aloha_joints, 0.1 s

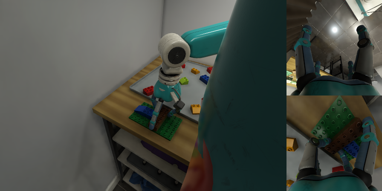R joints -9 61 -27 120 47 -76 39, 235 -390 25, -1 3 -100, 100 -3 -1, 26, tips 0 -19 122, 83 0 118, 0 20 122, -83 0 119. L joints -55 49 40 137 -113 93 -87, 99 518 185, 0 0 -100, 0 -100 0, 126, tips 0 73 123, 73 0 123, 0 -73 123, -73 0 123. Torso joints 590. Base. Head -58 40. Camera 120 -72 374, 41 -65 -64, -85 -53 0
[-0.956, 0.863, 0.703, 2.398, -1.972, 1.631, -1.527, 1.00, 0.000, 0.073, 0.123, 0.073, 0.000, 0.123, 0.000, -0.073, 0.123, -0.073, 0.000, 0.123, -0.160, 1.061, -0.478, 2.092, 0.828, -1.329, 0.681, 0.21, 0.000, -0.019, 0.122, 0.083, 0.000, 0.118, 0.000, 0.020, 0.122, -0.083, 0.000, 0.119, 0.590, 0.000, 0.000, 0.000, -1.011, 0.697]

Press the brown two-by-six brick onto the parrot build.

[-0.956, 0.863, 0.703, 2.398, -1.972, 1.631, -1.527, 1.00, 0.000, 0.073, 0.123, 0.073, 0.000, 0.123, 0.000, -0.073, 0.123, -0.073, 0.000, 0.123, -0.159, 1.066, -0.474, 2.100, 0.832, -1.335, 0.686, 0.23, 0.000, -0.021, 0.122, 0.082, 0.000, 0.118, 0.000, 0.022, 0.122, -0.084, 0.000, 0.119, 0.590, 0.000, 0.000, 0.000, -1.010, 0.697]
